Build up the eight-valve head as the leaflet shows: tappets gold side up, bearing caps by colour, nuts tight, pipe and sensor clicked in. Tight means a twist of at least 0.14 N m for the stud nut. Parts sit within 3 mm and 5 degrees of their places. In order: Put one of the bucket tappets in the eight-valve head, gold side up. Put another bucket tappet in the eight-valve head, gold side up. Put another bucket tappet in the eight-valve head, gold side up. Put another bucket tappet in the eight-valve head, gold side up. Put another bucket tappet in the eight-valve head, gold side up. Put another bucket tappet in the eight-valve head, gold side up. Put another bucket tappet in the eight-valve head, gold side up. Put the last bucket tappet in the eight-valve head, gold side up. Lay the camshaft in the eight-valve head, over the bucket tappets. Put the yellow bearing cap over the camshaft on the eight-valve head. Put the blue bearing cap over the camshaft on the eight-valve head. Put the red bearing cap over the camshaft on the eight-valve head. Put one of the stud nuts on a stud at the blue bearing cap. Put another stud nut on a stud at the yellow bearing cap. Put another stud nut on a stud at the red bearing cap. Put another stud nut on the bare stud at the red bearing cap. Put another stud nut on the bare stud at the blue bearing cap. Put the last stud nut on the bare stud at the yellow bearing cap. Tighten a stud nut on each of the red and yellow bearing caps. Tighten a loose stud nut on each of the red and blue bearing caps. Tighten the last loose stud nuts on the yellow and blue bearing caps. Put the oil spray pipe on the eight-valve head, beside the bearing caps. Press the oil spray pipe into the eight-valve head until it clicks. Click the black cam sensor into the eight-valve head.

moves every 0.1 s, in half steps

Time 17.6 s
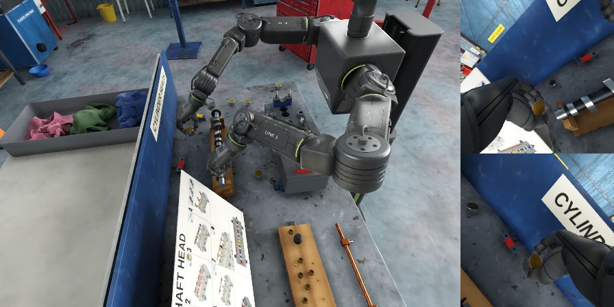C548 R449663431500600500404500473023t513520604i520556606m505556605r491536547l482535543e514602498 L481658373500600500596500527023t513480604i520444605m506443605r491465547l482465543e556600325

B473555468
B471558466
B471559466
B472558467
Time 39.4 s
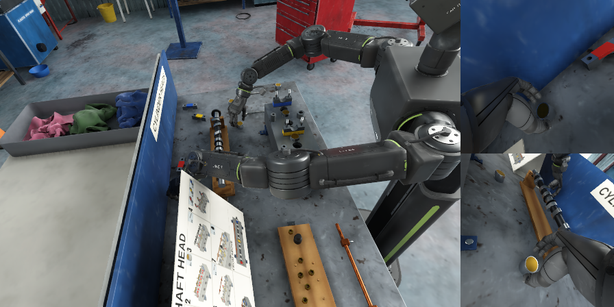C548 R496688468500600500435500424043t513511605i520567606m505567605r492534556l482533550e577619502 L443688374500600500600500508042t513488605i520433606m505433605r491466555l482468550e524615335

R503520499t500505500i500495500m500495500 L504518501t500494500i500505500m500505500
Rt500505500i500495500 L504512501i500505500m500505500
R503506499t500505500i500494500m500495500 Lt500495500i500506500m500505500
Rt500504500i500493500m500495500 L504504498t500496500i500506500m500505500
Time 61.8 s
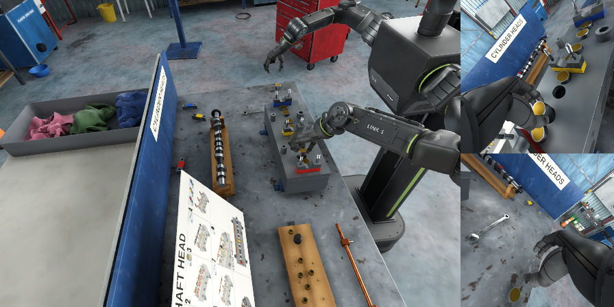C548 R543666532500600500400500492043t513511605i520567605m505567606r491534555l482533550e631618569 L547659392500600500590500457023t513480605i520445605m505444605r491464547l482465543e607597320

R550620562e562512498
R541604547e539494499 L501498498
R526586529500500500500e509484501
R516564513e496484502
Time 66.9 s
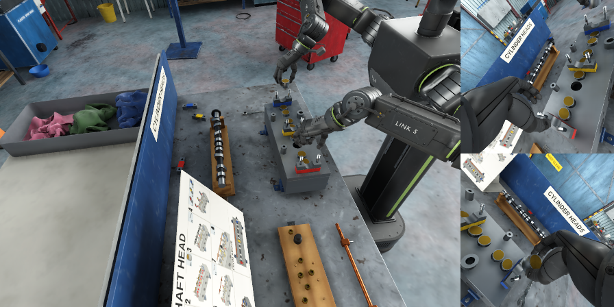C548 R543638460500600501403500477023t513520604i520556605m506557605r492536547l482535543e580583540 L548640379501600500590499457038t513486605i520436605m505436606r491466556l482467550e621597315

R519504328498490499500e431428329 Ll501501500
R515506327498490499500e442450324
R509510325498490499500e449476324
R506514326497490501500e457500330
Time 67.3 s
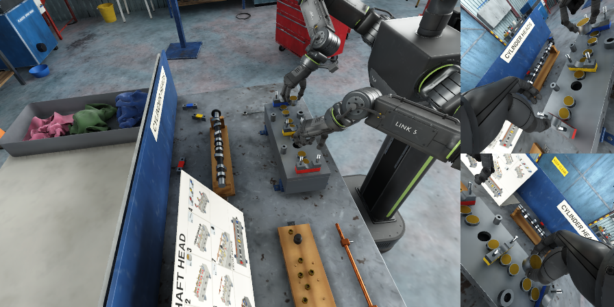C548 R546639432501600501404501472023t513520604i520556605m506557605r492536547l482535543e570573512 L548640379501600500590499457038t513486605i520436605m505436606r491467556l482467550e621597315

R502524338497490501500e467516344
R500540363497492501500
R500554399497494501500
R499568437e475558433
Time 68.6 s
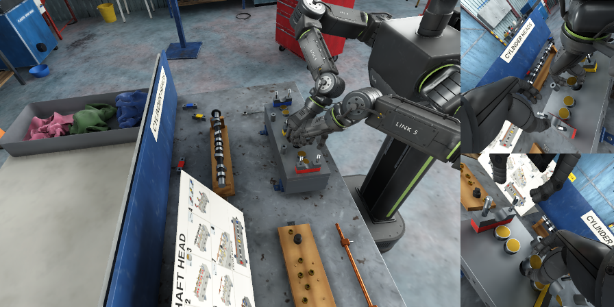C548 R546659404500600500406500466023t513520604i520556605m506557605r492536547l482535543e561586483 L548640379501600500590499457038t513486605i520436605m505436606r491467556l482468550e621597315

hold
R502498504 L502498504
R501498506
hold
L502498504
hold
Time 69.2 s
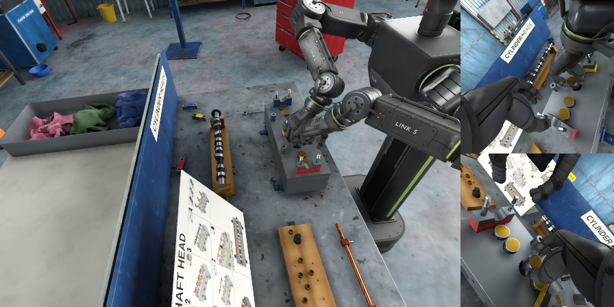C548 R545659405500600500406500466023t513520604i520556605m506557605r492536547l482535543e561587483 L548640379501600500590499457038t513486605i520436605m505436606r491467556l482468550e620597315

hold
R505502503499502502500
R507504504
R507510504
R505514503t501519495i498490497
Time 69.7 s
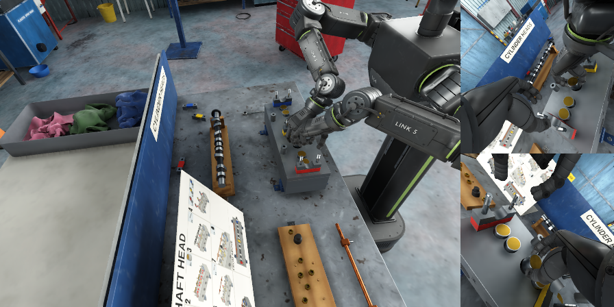C548 R546660405500600500406500467023t513520604i520556605m506557605r492536547l482535543e561587483 L548640379501600500590499457038t513486605i520436605m505436606r491467556l482468550e620597315

R503518502
R502518501
R501512503t500514497i499493498m500492498
hold
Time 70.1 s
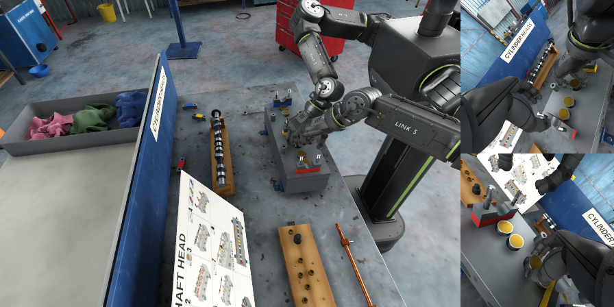C548 R546663405500600500406500467024t513519605i520555605m506556606r492536547l482535543e561589483 L548640379501600500590499457038t513486605i520436605m505436606r491467556l482468550e620597315

Ri499494498
hold
hold
L482506509503496499500t500503500i500496500m501497500
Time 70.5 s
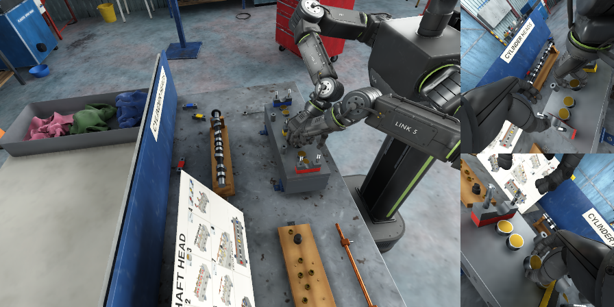C548 R546663405500600500406500467024t513519605i520555605m506556606r492536547l482535543e561589483 L548640379501600500590499457038t513486605i520436605m505436606r491467556l482468550e620597315

Rt501511498i499495499m499494498 L458514515504490501500e462480518
Rt500504499i500498499m500498499 L424524524506482499500
Rt500499500i500501500m500501500 L395532531508478498500m500499499
R502496501t500499500i500501500 L373540538510474499500
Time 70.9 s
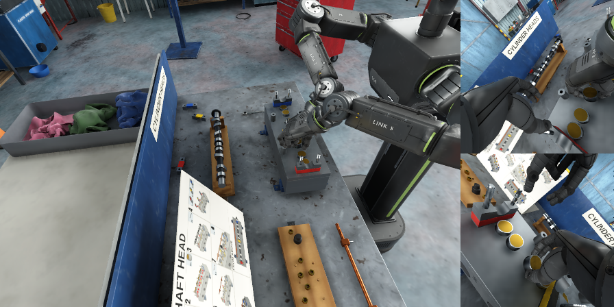C548 R546663405500600500406500467027t513518605i520556605m506558606r492536547l482535543e561589483 L535644383502600504594499466044t513489605i520432605m506433605r491467556l482468550e611593319

R502490501t500498500i500502500m500502500 L364546541512472501500e383490571
R503470502t500498500i500503500m500503500 L357548544512470501500e385496579
R499446504t500498500 L356548543512468501500
R483418515498502499500t500494499i500508500m500508499r500500501l500499502e513456528 L355548545513468502500
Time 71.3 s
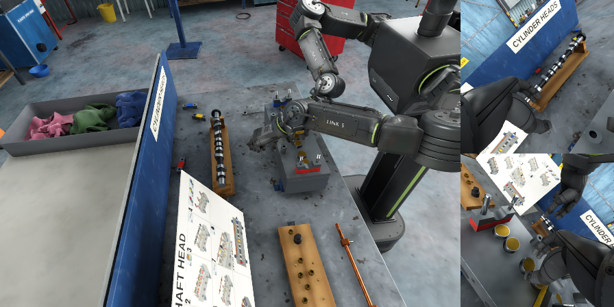C548 R546658405500600500406500467032t513515605i520560605m506561606r492536547l482535543e561587483 L512652389502599510598500482044t513489605i520432605m506433605r491467556l482468550e593592331

R459402525496504499500i500508500m500508499r500498505e514454548 L355548545513468502500
R421406546494508498500l501498504e510466564 L355548545512468501500
R391422562489510498500t500499500r500499503l500500503e505488575 L359548543512468501500
R368452575489514498500r500500502l500500503e498510575 L372544540511472502500
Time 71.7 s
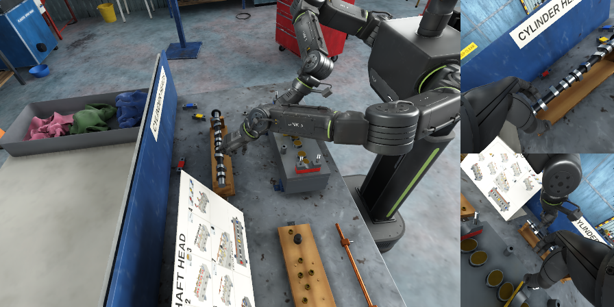C548 R533644412501600496404500471044t512511604i520567605m506568605r492534552l482534547e563581492 L489660396501598517600499499044t513489605i520432605m506433605r491467556l482468550e577598347

R356482582488514497500r500500502l500500502e493528568 L393544534509476504500
R355516584487516498500 L427546523506482502500
R358540583488516499500i500501500r500500502l500500501 L459546514
R359558581488516499500r500500502l500500501 L484534506
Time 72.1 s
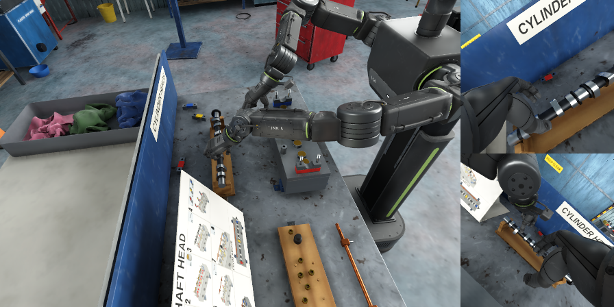C548 R509646424502599489402500479044t512511604i520567605m506568605r492534554l482534549e561587502 L477667400500598521600499508044t513489605i520432605m506433605r491467556l482468550e569607362

R360566580490514501500 L496520502
R360570580490514501500l501499501e481580499
R363570579490514501500e482580483
R372568573490514501500e483580467
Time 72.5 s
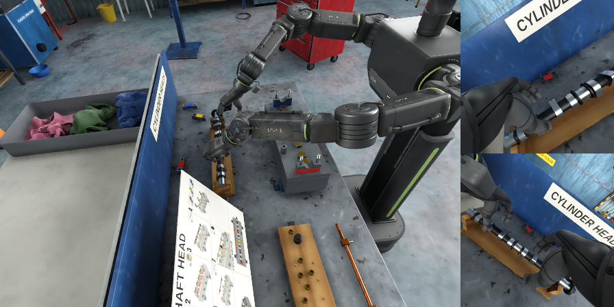C548 R489655435503599484401501486044t512511604i520568605m506568605r492534556l482533550e559599504 L476669400499598521600499508044t513489605i520432605m506433605r491467556l482468550e568609363

R388564563490514501500e487582458
R421562546e492568458
R456560526
R482544512
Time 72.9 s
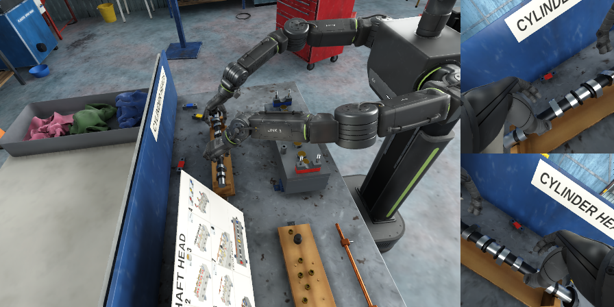C548 R473667444502598480400501491044t512511604i520568605m506568605r492534556l482533550e557609499 L476669400499598521600499508044t513489605i520432605m506433605r491467556l482468550e568609363

R498524503499502502500
R502508501
hold
hold
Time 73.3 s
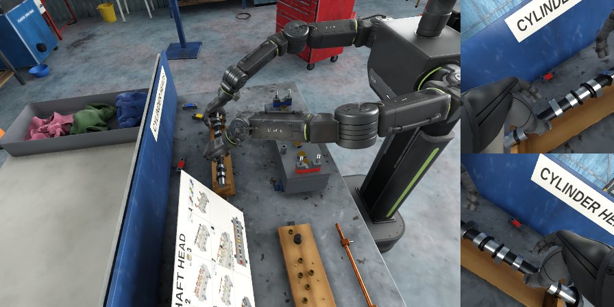C548 R472669444502598479400500492044t512511604i520568605m506568605r492534556l482533550e557612498 L476669400499598521600499508044t513489605i520432605m506433605r491467556l482468550e568609363

hold
hold
hold
R506498499 L506496499
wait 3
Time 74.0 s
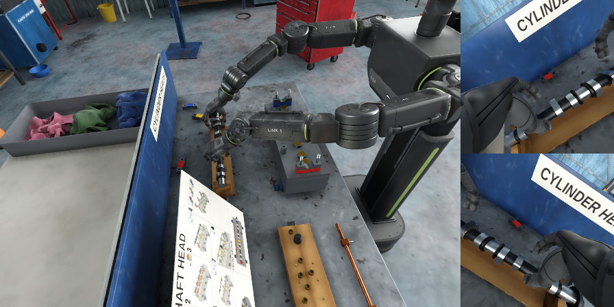C548 R473669444502598479400500492044t512511604i520568605m506568605r492534556l482533550e557612498 L476669400499598521600499508044t513489605i520432605m506433605r491467556l482468550e568609362

hold
R506516502 L502520501501500503500
R506536502 L502540501
R505550503 L502556501
R503552502t500503500i500497500m500497500 L502556501t500497500i500503500m500502500
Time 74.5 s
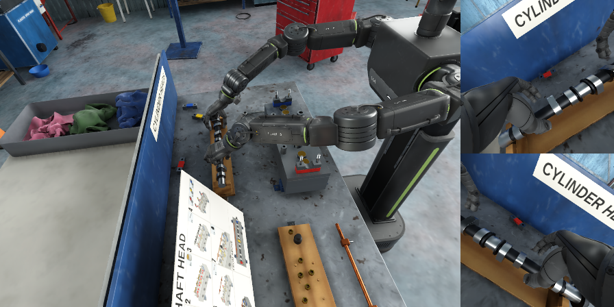C548 R473672444502598479400500492044t512511604i520568605m506568605r492534556l482533550e557614497 L476672400498598521600500508044t513489605i520432605m506433605r491467556l482468550e568612363

R504538501t500505500i500495500m500495500 L502540501t500494500i500505500m500505500
R504522501 L502522501i500505500
Rt500504500i500495500m500495500 L504510501t500495500i500505500m500505500
R504504501t500504500i500496500m500495500 L504504501t500495500i500505500m500504500
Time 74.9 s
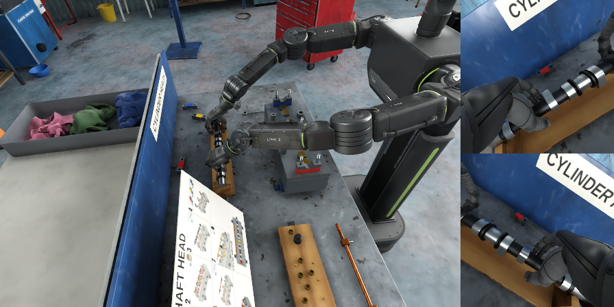C548 R473678444502598479400500492034t513516604i520563605m506563605r492534556l482533550e557617496 L476679400498598521600500508033t513484605i520438605m505438605r491467556l482468550e568615364

Ri500496500m500495500 L504502501t500495500i500505500m500504500
R504502501t500503500i500496500m500495500 Lt500495500i500505500m500504501
Rt500504500i500496500m500495500 L504502501t500495500i500505500m500504501
R504502501i500496500m500495500 L504504501t500495500i500505500m500505500
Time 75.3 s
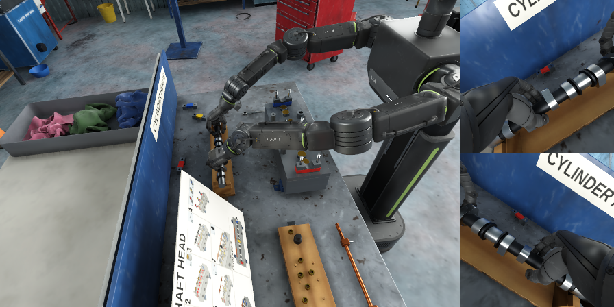C548 R473679444502598479400500492024t513520604i520557605m506556605r492534555l482533550e557618496 L476679400498598521600501508022t513478605i520444605m505443606r491467555l482468550e567615364

Rt500504500i500496500m500495500 Lt500499500i500505500m500506500
Rt500504500i500496500m500495500 Li500505500m500506500
Rt500504500i500501500m499500500 Lt500500499i500506500m500506500
R504498501t500504500 L503500502i499501500m500506500
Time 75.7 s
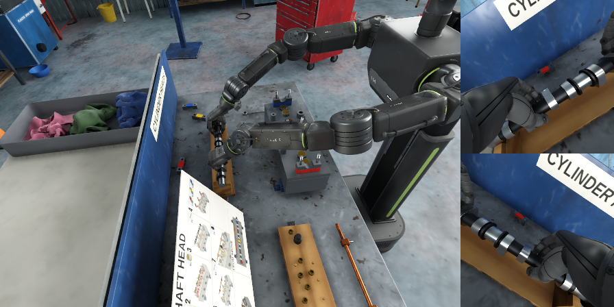C548 R473679444502598479400500492018t513524604i520555605m506553606r492534555l482533550e557618496 L476679400498598521600501508017t513478605i521448606m505449606r491467555l482468550e567615365

R504488501t500504500 L504490501m500506499
R504472501t501508498i499494499m500493498 L504474501t501489498i499507498m499505498e500484500
R502450501t503526489i498484496m500484493r500500498l500500498 L504452501t503471489i497517493m499512492r500499499l500499499
R504426501t506539477i497478491m499477487 L506424502t506457476i496525488m498521486r500500497l500500498
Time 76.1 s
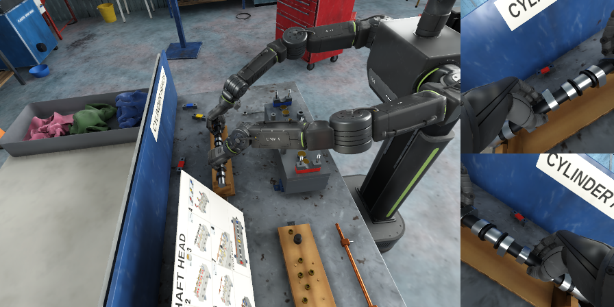C548 R472677444502598480400501492017t512525605i520554605m506553606r492534555l482533550e557616497 L475678400498598521600500508013t513477605i520450606m505452606r491466555l482467550e568613364

R509392501t507544470i497477489m498475484r500500497 L511392502t507455471i495526486m498522484
R519368501i497477489m498475485l501500498e502432516 L517370499t507455471i496526486m498522485r500500498l501500498
R536356500t507542471r500500498e508420532 L536358497m498522485r500500498l501499498e521424468
R563364496501500503500t507542472r500500498l501500498e515416546 L561364495501500503500r500500498e532414449
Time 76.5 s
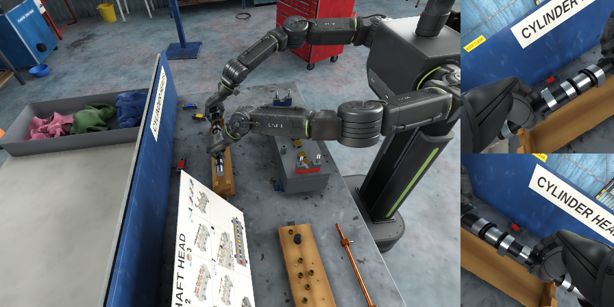C548 R474660444502598479400500492014t513527604i521554605m505553606r492534552l483533547e557606501 L477660400498598521600501508009t512474604i520451605m505453605r491466551l483467547e570603360

R594386493499500504500r500500498l500500498e523418566 L595386491499500504500r500499498l500500498e552416426
R624412491498498506500e529426575 L623410488498500506500e566426412
R642432489498498506500r500500498l500500498e535434574 L643430487498500506500e576438409
R651444490498498506500e537442568 L651442486498500506500t507457472i495526486r500499498l500499498e581450412
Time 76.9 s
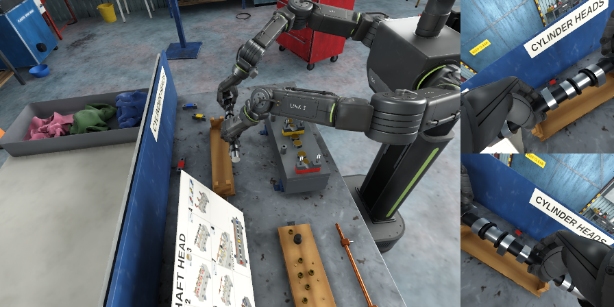C548 R490645442499598479400497492014t513527604i521554605m505553606r492534550l482533545e562593513 L493645398494598520600504508009t512474604i520451605m505454605r491465550l482467545e580590346

R653452491498498506500e536450558 L655452488499500504500e583464419
R653460494r500501498l500501499e534458549 L654458492499500504500e582476425
R651468497e532466543 L652468496e577486436
R646478501499500502500e529472536 L647476500e571492444
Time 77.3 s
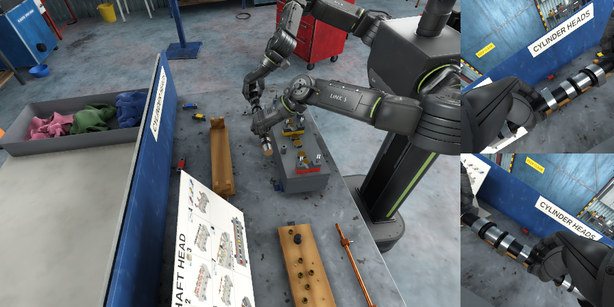C548 R514638441496597478401494492014t513527604i521554605m505552606r492534548l482534544e568585522 L517639397491598519599507509008t512474604i520451605m505454605r491463548l482466543e594585333

R643488506e525478531 L642488503e564500454
R636496509r499501499l500501500e521484526 L637498507e556504460
R620512511e514492519 L620512508e543510468
R597528510e503502509 L598528508e529516478
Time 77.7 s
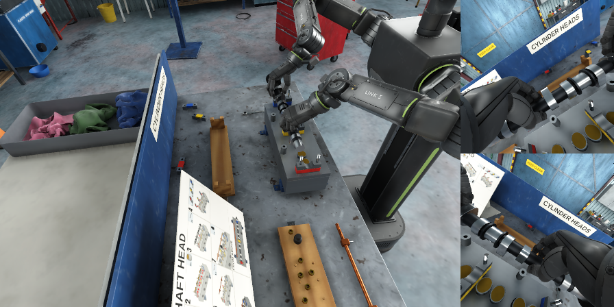C548 R535638441494597477401493492014t513527604i521554605m505552606r491535547l482534543e572582527 L539638397491598519599508509008t512474604i520451605m505454605r491463548l482466543e603585326

R565546507e493516500 L566546506e509524487
R537560506e484528494 L538560504e494530494
R518562505e481534492 L518564502e487532498
R509556504e484534492 L509558501e484528502
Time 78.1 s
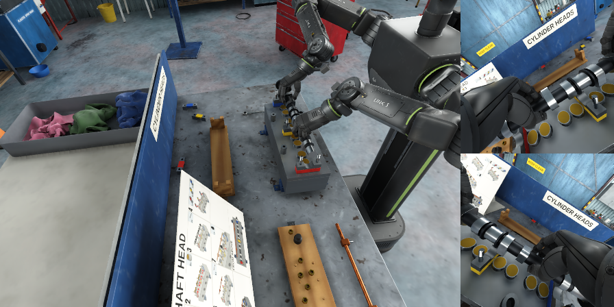C548 R543647442495597477401493492014t513527604i521554605m505552606r491535547l482535543e570585527 L546647398491598519599507509008t512474604i520451605m505454605r491463548l482466543e604589324

R508536503e490524493 L507538500e489518502
Re493512496 Le496510502
hold
hold
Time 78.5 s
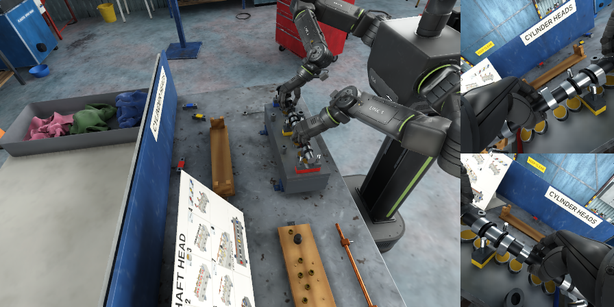C548 R544653442495597478401493492014t513527604i521554605m505552606r491535547l482535543e568588526 L547653398491598519599507508008t512474604i520451605m505454605r491463548l482466543e602591324

hold
Ri495476489r500501500l500501499
R501494503502498501500 L502496501502500501500
R501494503503498502500 L502500501503500502500
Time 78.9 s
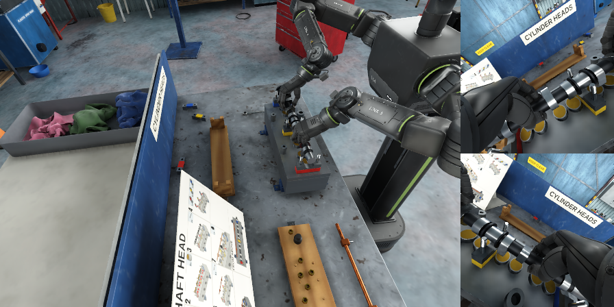C548 R543653442495597478401493492014t513527604i520554605m505552606r491536547l482536542e568588526 L547653398491598519599507508008t512474604i520451605m505454605r491463548l482466543e602592324

R501496503504500501500 L502504501504500501500
R502500504504500501500 L503508499504500501500
R502506504 L503512499504500501500
R502512504 L503518499
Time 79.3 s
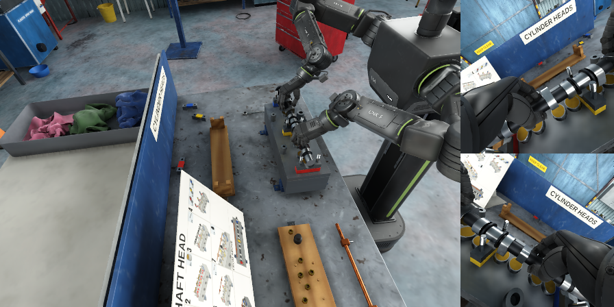C548 R543654442495598480401493491014t513527604i519554605m505552606r491536547l482536542e568589526 L546655398491597521599507509008t513474604i520451605m505454605r491463548l482466543e602593323

R503518502502500501500 L503520499
R503522502 L504522501
R505518503 L504518501
hold
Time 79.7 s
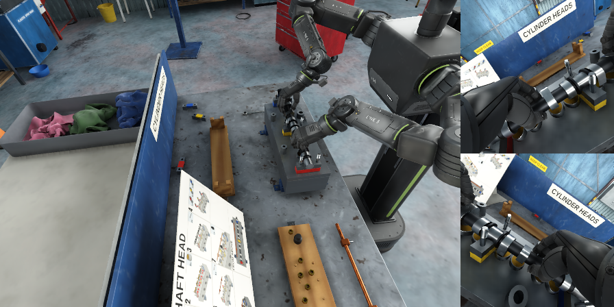C548 R543658442495598480401493491013t513527604i519554605m505552606r491536547l482536542e567591525 L546659398491597521599508509008t513474604i520451605m505454605r491463548l482466543e601596323

hold
hold
hold
R502492501 L502494501500500500500
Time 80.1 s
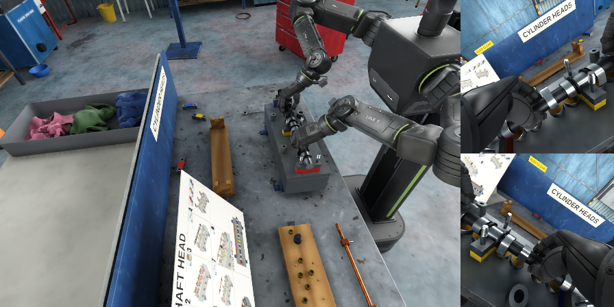C548 R543658442495598480401493491013t513527604i519554605m505552606r491536547l482536542e567592525 L546659398491597521599508508008t513474604i520452605m505455605r491463548l482466543e601596324

hold
hold
hold
R503492502 L504494501500500500500
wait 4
R503500502t503524490i498487496m500487494 L502498501t502476490i497514494m499511494
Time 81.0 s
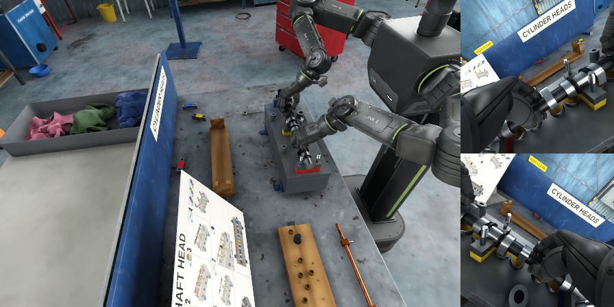C548 R543658442495598480401493491013t513527604i519554605m505552606r491536547l482536542e567591525 L546659398491597520599507508008t513474604i520452605m505455605r491463548l482466543e601596324

Rt500499500i500499500m500499500 Lt500501500i500501500m500501500
Ri500501500m500501500 Li500499500m501499500
Rt500499500i500501500m499501500 Lt500501500i500499500m501498500
Rt500499499i500502499m500502499 Lt500500499i500498499m500498499
